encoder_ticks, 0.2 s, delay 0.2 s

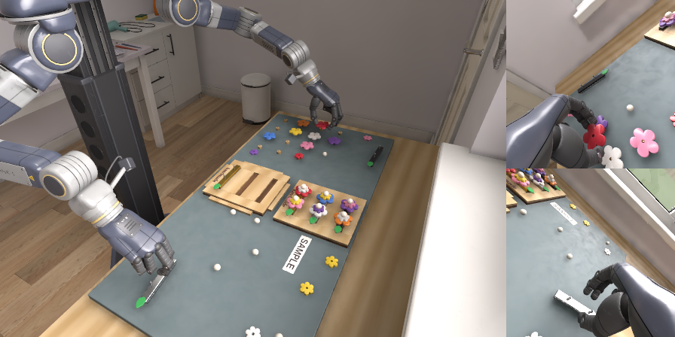R joints 103 59 -104 109 52 -51 6, 408 -358 71, 0 0 -100, 99 10 0, 27, tips 15 26 125, 24 68 126, 6 68 125, -10 40 66, -21 39 60. L joints 70 70 -101 94 47 -50 38, 530 317 86, 1 0 -100, -100 -1 -1, 34, tips 15 -23 124, 24 -72 125, 7 -72 125, -10 -41 58, -21 -41 53. Torso joints 569. Base. Camera 798 -617 614, -40 69 -60, 88 48 -3
3218,2715,860,3289,2641,1464,2121,27,15,26,125,24,68,126,6,68,125,-10,40,66,-21,39,60,2846,2846,904,3118,2582,1483,2477,34,15,-23,124,24,-72,125,7,-72,125,-10,-41,58,-21,-41,53,569,0,0,2048

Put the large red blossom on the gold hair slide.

3217,2714,859,3288,2640,1465,2120,27,15,26,125,24,68,125,6,68,125,-10,40,66,-21,39,60,2803,2791,894,3298,2409,1288,2716,20,16,-31,123,23,-68,124,7,-69,124,-11,-42,56,-21,-42,51,569,0,0,2048
